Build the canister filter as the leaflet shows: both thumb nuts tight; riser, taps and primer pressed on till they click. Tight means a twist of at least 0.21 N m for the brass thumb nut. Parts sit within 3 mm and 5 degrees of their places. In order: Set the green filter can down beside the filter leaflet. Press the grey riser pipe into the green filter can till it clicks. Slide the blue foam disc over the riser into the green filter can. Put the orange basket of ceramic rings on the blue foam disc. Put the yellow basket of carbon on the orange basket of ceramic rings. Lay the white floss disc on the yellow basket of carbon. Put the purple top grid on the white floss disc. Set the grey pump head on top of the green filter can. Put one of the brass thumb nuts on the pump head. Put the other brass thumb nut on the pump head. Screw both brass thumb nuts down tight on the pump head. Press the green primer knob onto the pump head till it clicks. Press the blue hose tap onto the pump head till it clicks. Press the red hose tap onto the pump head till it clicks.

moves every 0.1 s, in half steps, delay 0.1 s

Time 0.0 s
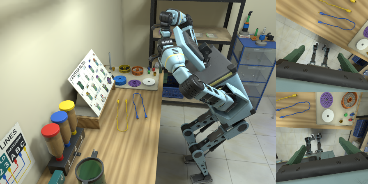C535 R550658615500600500489500599110e596629672 L541676538500600500488500599110e568649471

hold
R500496500 L500496500e494504501
R502484501e499488502 L502484501e486506504
R503470500e497478503 L503470500e484500507
R503458500e500468500 L501458498e487490510
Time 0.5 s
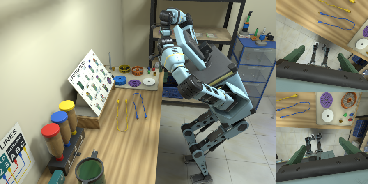C535 R551656615500600500489500599110e596627672 L541673538500600500488500599110e567649472

R500448500e501460496 L500448500499500502500e493476512
R500450500e501460496 L502450501e500466510
R500456500500500503500e503462500 L502456501e505462504
R500460500e504462501 L500460500e506462502
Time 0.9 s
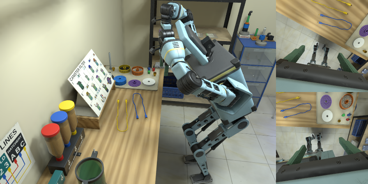C535 R551645615500600500489500599110e596619671 L541662538499600499488501599110e565644474

R500462500500500500500e503460500 L500462500e507460501
R500460500e503458497 L500460500e507458501
R500458500e504458498 L498458499e507458501
R500460500e504458498 L500460500e506460502
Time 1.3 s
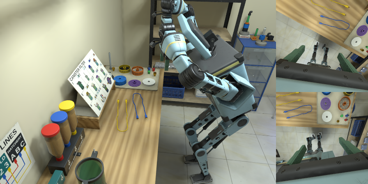C535 R551636615499600500489499599110e596610671 L541653538499600499488501599110e567635475

R500460500e504458498 L500458500e506458502
R498466499e503458500 L497466500e507462501
R496478499e499464502 L497482500501500498500e505472497
R496494499500500497500 L497496500
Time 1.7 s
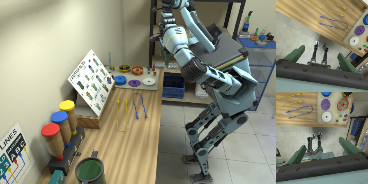C535 R551628615499600500489499599110e597601670 L541645538499600499488501599110e568626475

R497502500
R499502502500500500500
hold
hold
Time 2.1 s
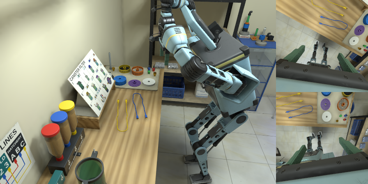C535 R550628615500600500489500599110e596599671 L541645538500600500488500599110e568625475

hold
B505504494
B514510483
B524517471
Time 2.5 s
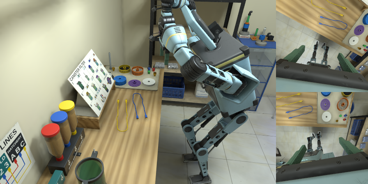C535 R550628615500600500489500599110e597599670 L540645538500600500489500599110e567625475

B533523461
B540527454
B544530450
B545531448
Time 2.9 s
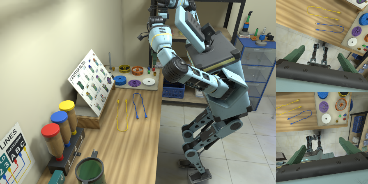C535 R542628614500600500502500600110e596599665 L523645539500600500502500600110e545625473

B544530448
B539526453
B534523459
B526518469
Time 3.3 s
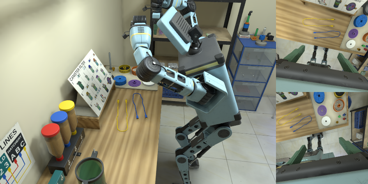C535 R533628615500600500517500598110e594599657 L502645544500600500517500599110e514625475

B517512480
B507505491
hold
hold
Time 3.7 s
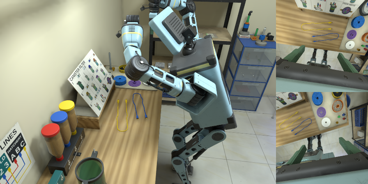C535 R530628616500600500523500597110e593599653 L495645546500600500522500598110e501625478

hold
hold
hold
hold
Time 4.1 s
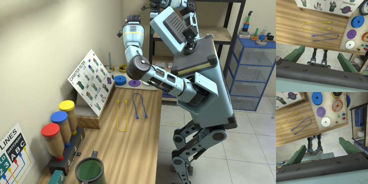C535 R531628616500600500523500597110e593599653 L496645546500600500522500598110e501625478

hold
L496508473500504500460e504494470
L487518443500510500460e511488432
L481524415500516500460e519488405
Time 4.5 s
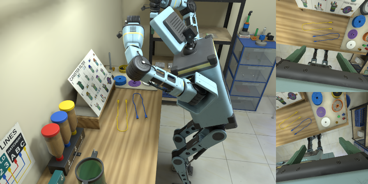C535 R531628617500600500523500597110e593599653 L495646543500600499524501597096e502624475

L481528403500520500460e520502398
L480530397500524500472e523512398
L479530398500528500500e525522402
L477530397500530500500e524534409
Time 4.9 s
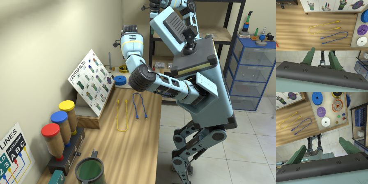C535 R531628616500600500523500597110e593599653 L491653521499600500540500592046e506624454

L477532394500532500500e525542415
L477532397498532499500e528542420
L479530398498534499500e537532425
L477530397500536500500e542534429
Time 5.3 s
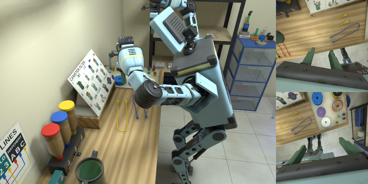C535 R531627616500600500522500597110e593599653 L486660499500600500561500579046e512633434

L479530398500536500500e541538436
L479530401499538502500
L478530400499538502500
L479530401499538502500
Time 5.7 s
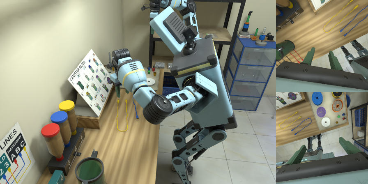C535 R531627616500600500523500597110e593599653 L481666476500600500581500559046e521641419

L479530401500538500500
L479530401500538500500
L478530403499536502500
L478530400499536502500
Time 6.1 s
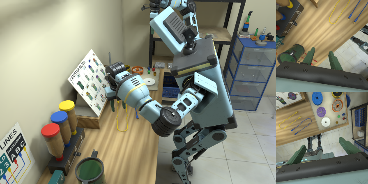C535 R531628616500600500523500597110e593599653 L476673454500600501594500534046e529650410

L477530397499538502500
L479530396499538502500
L477530397499536502500
L477532397499534502500e522506492
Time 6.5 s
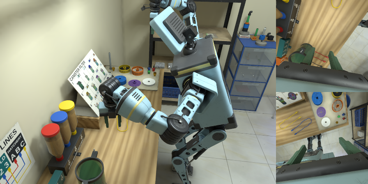C535 R531628616500600500523500597110e593599653 L472680432500600501600500507046e536656405

L476532396499532502500
L476530399499528502500
L477532397499526502500
L476530396499526502500
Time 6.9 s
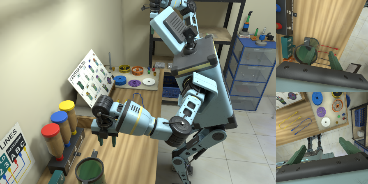C535 R531628616500600500523500597110e593599653 L467687409501600501599499484046e539657404

L478528403497522503500
L480522425497516503500
L486516448499510502500
L490506474
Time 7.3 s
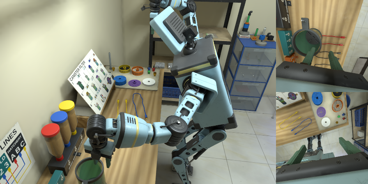C535 R531628616500600500523500597110e593599653 L463692390500600501595500469046e536657405

hold
L497500500
L500500500
L500500500
hold
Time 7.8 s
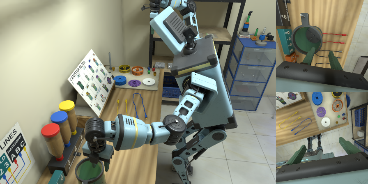C535 R531628616500600500523500597110e593599653 L462693388500600500595500468046e535657406

hold
L500524510
L500548516500496500500
L501554511
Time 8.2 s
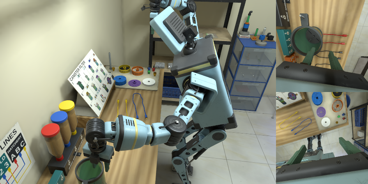C535 R531628616500600500523500597110e593599653 L462697389500600500595500469046e535658406

L499550504500496500500
L499550502
L500548500
L500544500
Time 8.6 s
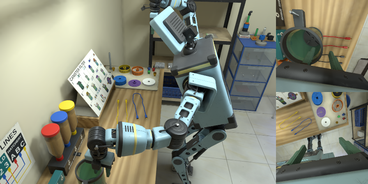C535 R531628616500600500523500597110e593599653 L462708390500600500596500471046e537661404

L500538500
L500522500
hold
hold
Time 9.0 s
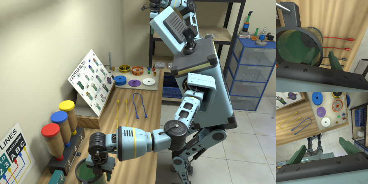C535 R531628616500600500523500597110e593599653 L462715390500600500596500471046e538663404

L500500500500500500460
L500500500500500500460
L500500500500500500460
L500500500500500500468
hold
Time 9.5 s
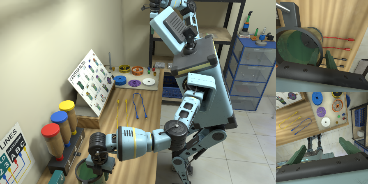C535 R531628616500600500523500597110e593599653 L462715390500600500596500471017e538663404

hold
hold
hold
L508480512
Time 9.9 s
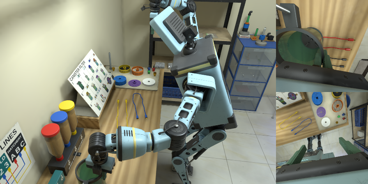C535 R531628616500600500523500597110e593599653 L462714390500600500596500471006e538663404

L516464528
L524462560
L536470590
L541478605
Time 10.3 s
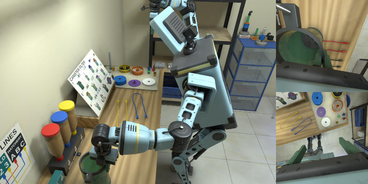C535 R531628616500600500523500597110e593599653 L466709399501600499596499471006e542662402

L539484605
L536490606
L533490606503502500500
L532490607
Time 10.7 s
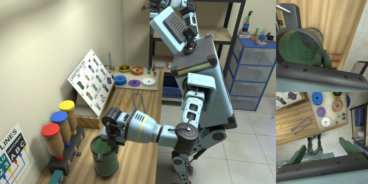C535 R531628616500600500523500597110e593599653 L475707422501600499596499471006e548663400

L529490608
L526492611
L525492612
L522494610e458492517
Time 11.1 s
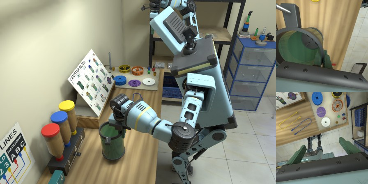C535 R531628616500600500523500597110e593599653 L482706446501600499596499471006e544662401

L521494612502502501500e448488523
L519494610e443488529
L519494610e436488538
L515494609e432486546
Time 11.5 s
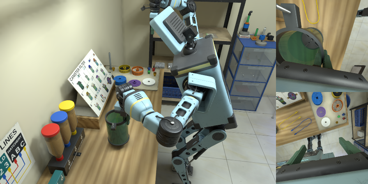C535 R531628616500600500523500597110e593599653 L487706470501600499595498470006e533661407

L514494611e429488553
L512496610500502503500e428488561
L511496608e428486573
L508496609e433488577
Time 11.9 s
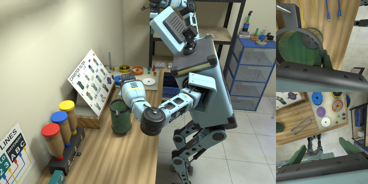C535 R531628616500600500523500597110e593599653 L490706494501600499595499469006e516658420

L506496610e436492587
L505498612502502501500e442488592
L504498611
L501496611
